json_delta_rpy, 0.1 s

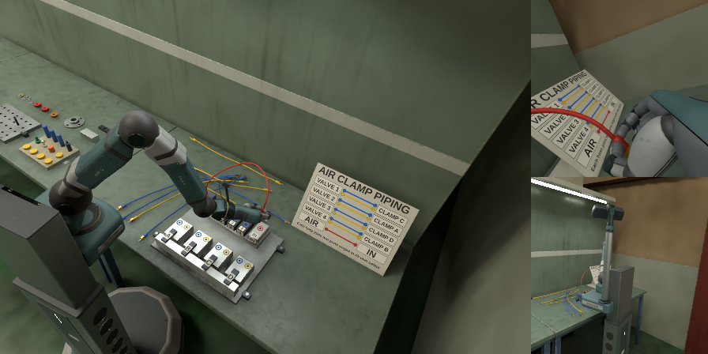R 409 -504 205, 83 -28 -48, -30 -95 5, 1, tips 17 35 106, 19 56 108, 7 45 63. Base. Camera -361 -746 1156, 68 23 -70, 39 -92 9

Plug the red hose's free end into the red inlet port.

{"arm": {"position": {"x": 5.9, "y": 1.9, "z": -16.2}, "rotation": {"roll": -0.1, "pitch": -0.1, "yaw": 0.3}, "grip": 0.00}}
